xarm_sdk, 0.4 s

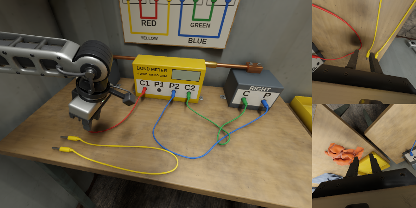R 306 -403 184, 34 -17 -93, 43 90 0, 32. L 334 295 81, 1 36 -93, -100 -6 -3, 32. Base. Head 18 41. Camera 120 27 394, 72 24 -65, 31 -95 0
right.set_servo_cartesian([306.2, -402.6, 183.6, -179.7, 22.0, 154.5])
right.set_gripper_position(244)
left.set_servo_cartesian([334.1, 294.8, 80.7, -178.2, 20.8, -85.8])
left.set_gripper_position(249)
base.move(0.0, 0.0, 0.0)
head.move(18.3, 40.7)

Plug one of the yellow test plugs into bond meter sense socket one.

right.set_servo_cartesian([306.2, -402.7, 183.5, -179.7, 22.0, 154.5])
left.set_servo_cartesian([306.9, 346.0, 54.4, -179.9, 22.5, -79.5])
head.move(18.5, 40.7)
